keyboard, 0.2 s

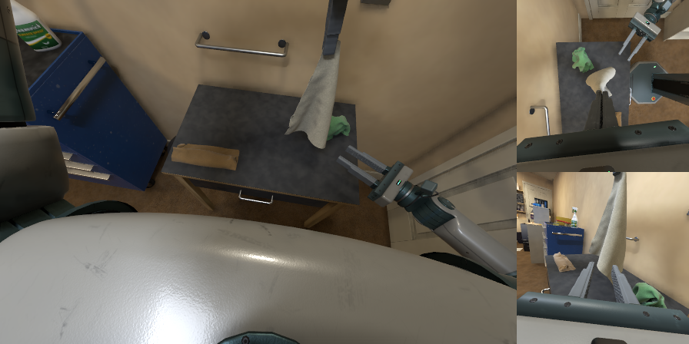R 269 512 289, -71 7 70, 70 -1 72, 40. L 151 258 412, 13 99 -1, -4 0 -100, 2. Base. Camera 1471, 0 91 41, 100 0 0

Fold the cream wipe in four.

L> w2 i1 e5 j3 x2
